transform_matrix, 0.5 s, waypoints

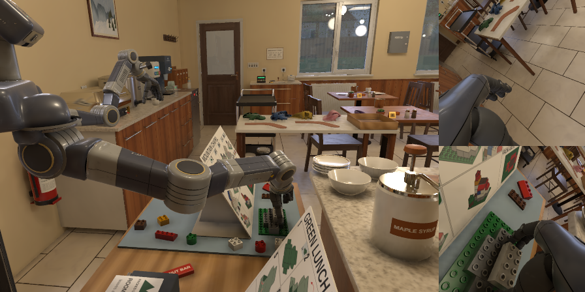R 675 -328 53, 9 -8 -99, 69 73 0, 72, tips 15 3 124, 24 90 125, 6 90 125, -10 41 58, -22 41 53. L 620 470 357, 0 0 -100, -94 -34 0, 96, tips 15 12 123, 21 -106 124, 4 -106 125, -13 -107 122, -28 -104 102. Base. Camera 15 -914 548, 56 77 -29, 80 -60 -3
right matrix: -0.722 0.686 0.091 0.675 0.681 0.727 -0.083 -0.328 -0.123 0.002 -0.992 0.053; gripper: 0.072; thumb: 0.015 0.003 0.124; index: 0.024 0.090 0.125; middle: 0.006 0.090 0.125; ring: -0.010 0.041 0.058; little: -0.022 0.041 0.053
left matrix: 0.340 -0.941 -0.002 0.620 -0.941 -0.340 -0.001 0.470 0.000 0.002 -1.000 0.357; gripper: 0.096; thumb: 0.015 0.012 0.123; index: 0.021 -0.106 0.124; middle: 0.004 -0.106 0.125; ring: -0.013 -0.107 0.122; little: -0.028 -0.104 0.102
base: 0.000 0.000 0.000

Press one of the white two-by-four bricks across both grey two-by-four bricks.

right matrix: -0.722 0.686 0.091 0.675 0.681 0.727 -0.084 -0.328 -0.124 0.001 -0.992 0.058; gripper: 0.045; thumb: 0.015 0.016 0.124; index: 0.024 0.077 0.125; middle: 0.006 0.077 0.125; ring: -0.010 0.040 0.066; little: -0.021 0.040 0.059
